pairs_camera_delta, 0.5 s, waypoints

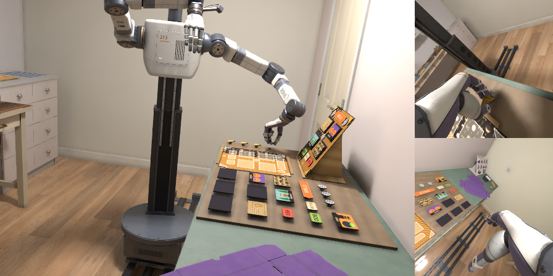R -43 -354 1422, -10 96 26, 9 27 -96, 96, tips 15 -12 123, 21 106 124, 4 106 125, -13 107 122, -28 104 102. L 328 19 1806, -11 96 27, 73 26 -63, 17, tips 16 -30 124, 24 -62 125, 6 -62 125, -10 -40 63, -21 -39 56. Base. Camera 517, 10 -96 -26

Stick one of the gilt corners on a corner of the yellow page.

R: position x=+0 y=+0 z=+0 | L: position x=+3 y=+13 z=-73 rotation rx=+3.4 ry=-35.4 rz=-10.1 grip=-4 thumb thumb_x=+0 thumb_y=-3 thumb_z=+0 index index_x=+0 index_y=+1 index_z=+0 middle middle_x=+0 middle_y=+1 middle_z=+0 ring ring_x=+0 ring_y=+0 ring_z=+1 little little_x=+0 little_y=+0 little_z=+0
